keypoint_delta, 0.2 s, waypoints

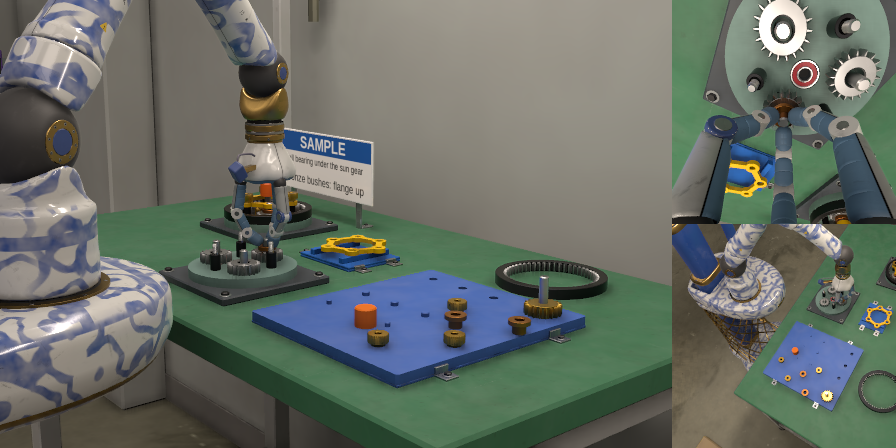R -107 341 1426, 0 100 -1, -61 1 79, 12, tips 0 -14 147, 12 7 146, -12 7 146. Base. Camera 1223, 0 22 98, 100 0 0

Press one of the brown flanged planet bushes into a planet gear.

R500509500503500494497501502t500500500i500501500m499500501 B500500500
